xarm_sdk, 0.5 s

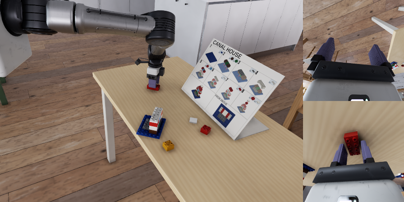R 391 -580 33, 0 0 -100, 97 -26 0, 39. L 521 177 300, 7 -6 -100, 7 -100 7, 94. Base. Camera -675 -606 640, 83 3 -56, 6 -100 5
right.set_servo_cartesian([391.2, -580.0, 32.6, 179.9, -0.1, 75.1])
right.set_gripper_position(356)
left.set_servo_cartesian([520.7, 177.3, 299.7, 176.2, -3.9, 4.1])
left.set_gripper_position(850)
base.move(0.0, 0.0, 0.0)

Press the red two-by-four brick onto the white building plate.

right.set_servo_cartesian([391.2, -580.0, 32.6, 179.9, 0.0, 75.1])
right.set_gripper_position(4)
